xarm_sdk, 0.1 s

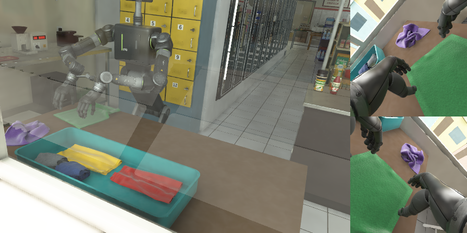R 557 -85 858, 2 0 -100, 100 5 2, 83, tips 15 -2 124, 21 95 126, 4 95 125, -12 97 122, -28 97 106. L 585 96 858, 2 -1 -100, -97 26 -2, 47, tips 15 -16 124, 21 -78 126, 4 -78 125, -12 -79 121, -28 -81 109. Base. Camera 1634 1128 1463, -83 -40 -38, -46 88 9
right.set_servo_cartesian([557.3, -85.1, 858.2, 179.0, -0.1, 92.9])
right.set_gripper_position(734)
right.move_thumb(15.1, -2.4, 124.4)
right.move_index(20.9, 95.5, 125.7)
right.move_middle(3.6, 95.4, 125.3)
right.move_ring(-12.4, 96.8, 121.8)
right.move_little(-27.8, 96.6, 106.4)
left.set_servo_cartesian([585.4, 96.0, 857.8, -178.9, -0.2, -105.1])
left.set_gripper_position(419)
left.move_thumb(15.3, -15.6, 124.3)
left.move_index(21.1, -78.1, 125.8)
left.move_middle(4.1, -77.8, 124.8)
left.move_ring(-12.2, -79.0, 121.4)
left.move_little(-27.5, -80.5, 109.1)
base.move(0.0, 0.0, 0.0)

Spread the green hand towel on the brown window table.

right.set_servo_cartesian([580.6, -87.4, 842.3, 178.6, 0.1, 88.5])
right.set_gripper_position(731)
right.move_thumb(15.2, -2.0, 124.3)
right.move_index(20.8, 95.5, 125.7)
right.move_middle(3.7, 95.4, 125.1)
right.move_ring(-12.4, 96.7, 121.9)
right.move_little(-27.3, 96.8, 106.0)
left.set_servo_cartesian([609.8, 96.0, 841.4, -178.3, 0.2, -105.4])
left.set_gripper_position(417)
left.move_thumb(15.1, -15.1, 124.3)
left.move_index(20.9, -78.6, 125.2)
left.move_ring(-12.2, -78.2, 121.2)
left.move_little(-27.6, -79.9, 109.2)
